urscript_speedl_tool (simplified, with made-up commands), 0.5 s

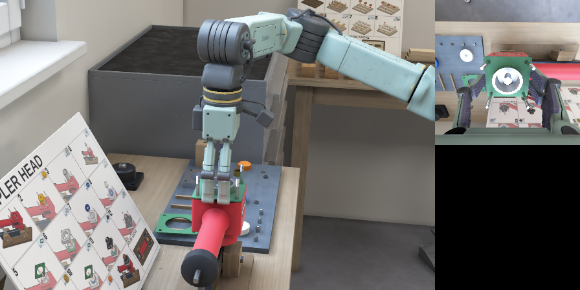R 16 465 1074, 0 100 0, -14 0 -99, 83. Base. Camera 628, 1 34 94, 100 -3 0

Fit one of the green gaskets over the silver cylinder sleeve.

speedl(in_tool([0.000, 0.000, 0.000, 0.00, 0.00, 0.00]), a=5)
rq_move(47)
set_base([0.000, 0.000, 0.000])
